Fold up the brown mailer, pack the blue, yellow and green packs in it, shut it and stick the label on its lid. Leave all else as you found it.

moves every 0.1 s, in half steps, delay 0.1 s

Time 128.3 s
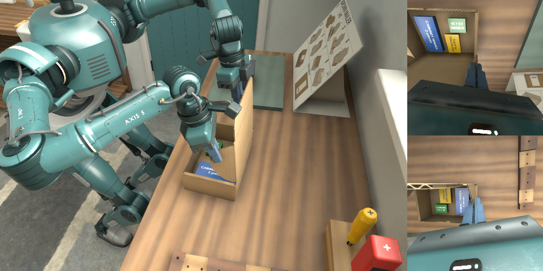C543 R503629365533594494486498401002e420593333 L519628415518598492545499589002e497574495

R503514526499536478500 L497512506490464479500
R508520531494512464500 L507518525488486465500
R510526533489502461500 L512524535489498459500
R512528531489502459500 L514526535489500457500
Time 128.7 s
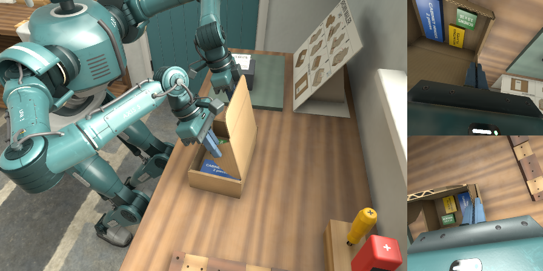C543 R504632371549585483466501406002e419595333 L518631418537592488525502597002e497572497

R513530529489500461500 L514528535489498459500
R515532528487500461500 L516528532489498459500
R517534526489502459500 L520530532489498459500
R519536526489502459500 L522532532489498459500
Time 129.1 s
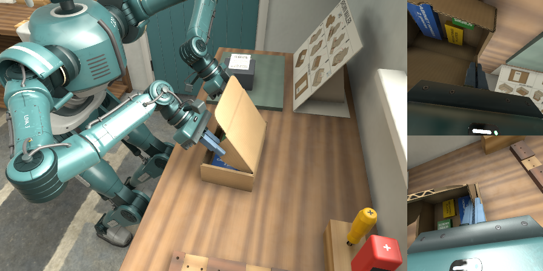C543 R507638378573564476467503406002e419602333 L522637425564574480527503596002e498571505

R523536526487500459500e518550518 L524534531489498459500
R525534521490500463500e518546520 L523530528489498461500e509530495
R516524512493502477500 L514518517493498475500e505518491
R504510502
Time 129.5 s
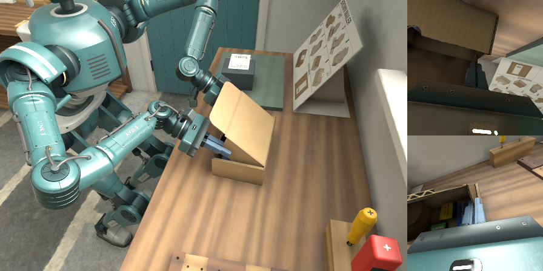C543 R512645384588538472468504405002e422613336 L526644430582551474528504596002e499576506

hold
hold
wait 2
L502496500
hold
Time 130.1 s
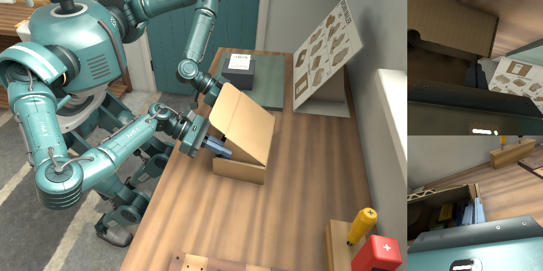C543 R512645384588537472468504405002e423614337 L527644430583550475527504596002e500577505

hold
R500504498500500500500
hold
L500500502498500500514
hold
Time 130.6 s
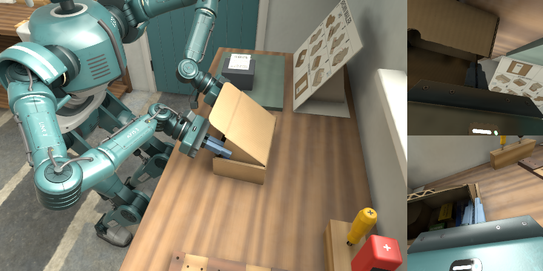C543 R512645384589537472468505405002e422614337 L527644430583550475527504596002e500577505

hold
hold
L494498501
L465480510504502498500
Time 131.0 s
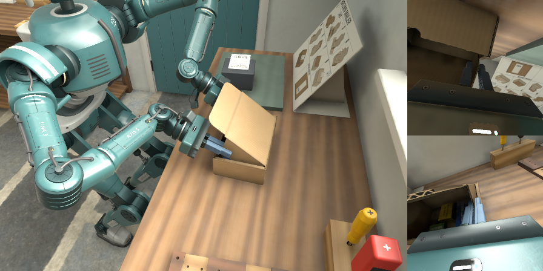C543 R512645384589537472468504405002e423614337 L527644431583550474527504596016e500577506

L444462523507504495500
L473470541506504501500e490468537
L521486556505502507500e490476570
L556498566505500509500e488488588
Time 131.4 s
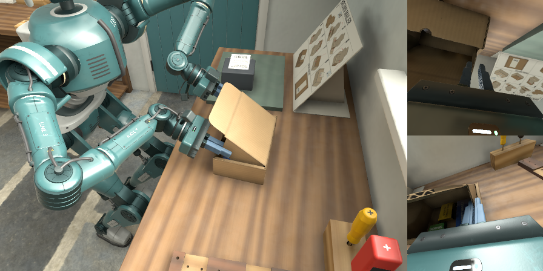C543 R512645384589536472468504405002e422614337 L520638436583549474530501595016e498572510

L570504562503500512500e486496586
L581506535504500520500e488494554
L587508504509500525506e495496513
L590508480509500529500e508514485
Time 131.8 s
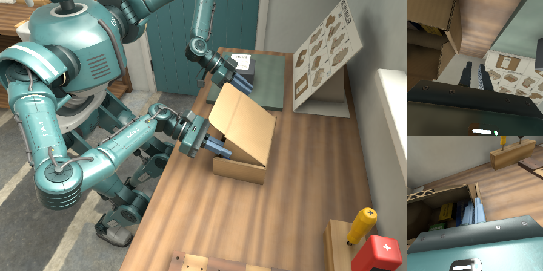C543 R512645384589537472468504405002e422614337 L534639447577558476530500595016e496570526

L589508468510500533508e514520464
L587508466510500533500e515518442
L578506457508500531518
L543508437505500524500
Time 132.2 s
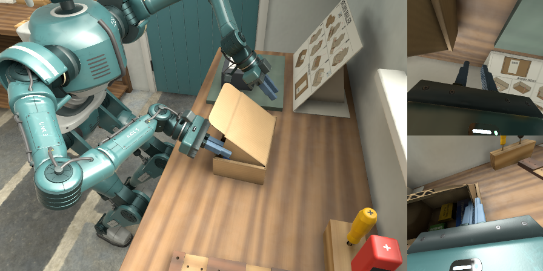C543 R512645384589536472468504405002e422614337 L554641441561577481530499595028e498573519

L505512417504500514537
L483514405503500508500
L474516400503500506540
L472516399503500506537
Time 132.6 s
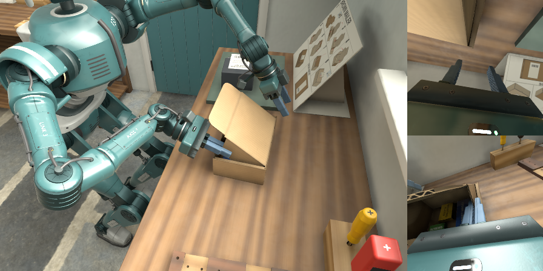C543 R512645384589536472468504405002e422614337 L558643425551585484530500596063e499579500

L473514404503500506500
L474518435
L478524466
L482526482
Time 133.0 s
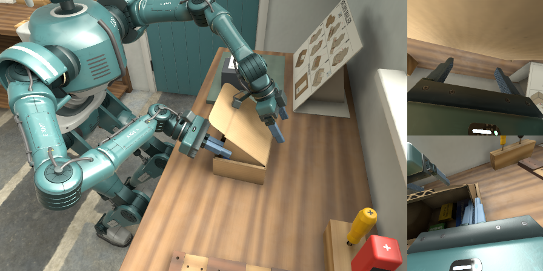C543 R512645384589536472468504405002e422614337 L551646406547587486530500596099e495585481

L482524484
L489514489
R500502498500502502514
hold
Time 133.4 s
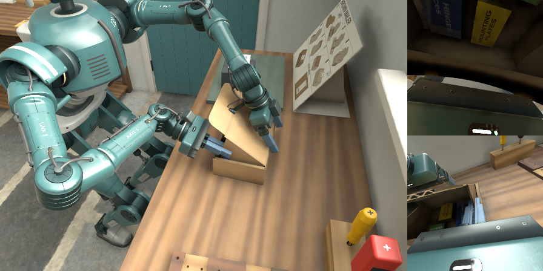C543 R512645384589536472468504405002e422614337 L548651402547587486530500596100e495587479

hold
hold
R496496502500500502500
R467486512501496510500
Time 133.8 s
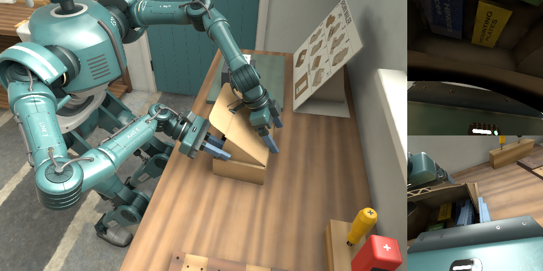C543 R512646383588537471467504406016e423614337 L548651402547587486530500596100e495587478

R440472519498492520500
R438466517493490531500e490452485
R449468514486484538484
R462470518476476539500
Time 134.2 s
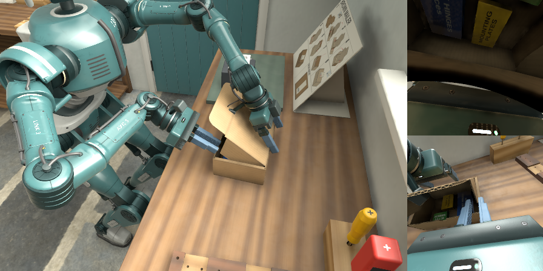C543 R502640387583549475472498404016e420609334 L548651402547587486530500596100e495587478

R473468525466466536500
R478468533461460533500
R478470539459458531500
R480470539457456529500
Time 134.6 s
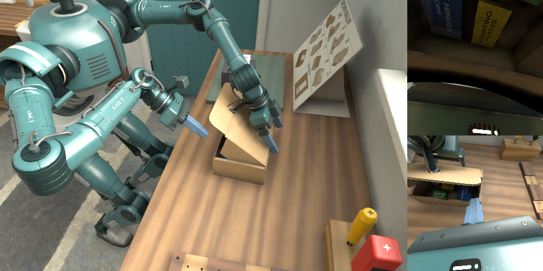C543 R495634392573565480499471404000e423597335 L548651402547587486530500596100e495587478

R484468538459456529500e531442525
R496466537461454527500e529442529
R508464535463450526500
R518464534465450524500
